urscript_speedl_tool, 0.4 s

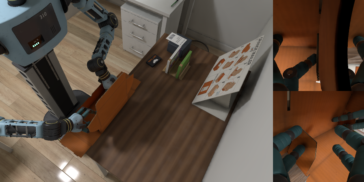R -212 916 425, 56 63 54, 14 -71 69, 50, tips 19 -33 131, 19 33 131, -19 33 131, -19 -32 131. L -76 950 581, 53 78 -34, 53 1 85, 110, tips 17 62 131, 19 -64 130, -19 -6 130, -19 8 130. Base. Camera 1776, 1 84 54, 100 -1 0

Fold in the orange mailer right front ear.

speedl(in_tool([0.055, -0.057, -0.121, -0.11, 0.03, 0.56]), a=5) # right
rq_move(142) # right
set_thumb([0.000, 0.000, 0.000]) # right
set_index([0.000, 0.000, 0.000]) # right
set_middle([0.000, 0.000, 0.000]) # right
set_ring([0.000, 0.000, 0.000]) # right
speedl(in_tool([0.000, 0.000, 0.000, 0.00, 0.00, 0.00]), a=5) # left
rq_move(9) # left
set_thumb([0.000, 0.000, 0.000]) # left
set_index([0.000, 0.000, 0.000]) # left
set_middle([0.000, 0.000, 0.000]) # left
set_ring([0.000, 0.000, 0.000]) # left
set_base([0.000, 0.000, 0.000])
